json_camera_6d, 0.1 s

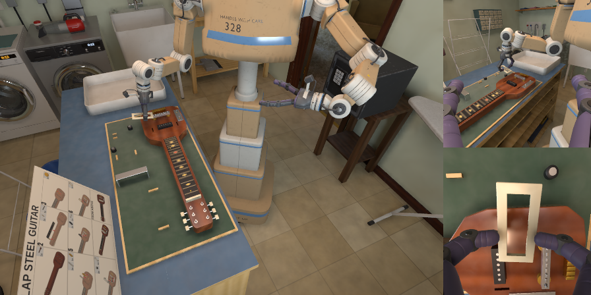R -370 -152 1226, -18 73 67, -31 -68 66, 37, tips 0 -27 130, 0 26 130. L 175 -198 915, -89 -27 37, 46 -64 62, 126, tips 0 75 146, 0 -74 147. Base. Camera 888, -1 -70 -71
{"right": {"position": [-0.370, -0.152, 1.226], "rotation": [-0.935, 0.090, -0.344, -0.309, -0.683, 0.662], "gripper": 0.037, "thumb": [0.000, -0.027, 0.130], "index": [0.000, 0.026, 0.130]}, "left": {"position": [0.175, -0.198, 0.915], "rotation": [-0.068, -0.718, -0.693, 0.455, -0.640, 0.619], "gripper": 0.126, "thumb": [0.000, 0.075, 0.146], "index": [0.000, -0.074, 0.147]}, "base": [0.000, 0.000, 0.000]}

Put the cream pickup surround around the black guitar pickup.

{"right": {"position": [-0.323, -0.150, 1.228], "rotation": [-0.935, 0.210, -0.284, -0.350, -0.668, 0.657], "gripper": 0.023, "thumb": [0.000, -0.021, 0.128], "index": [0.000, 0.017, 0.127]}, "left": {"position": [0.175, -0.198, 0.915], "rotation": [-0.069, -0.717, -0.694, 0.454, -0.642, 0.618], "gripper": 0.126, "thumb": [0.000, 0.075, 0.146], "index": [0.000, -0.074, 0.147]}, "base": [0.000, 0.000, 0.000]}
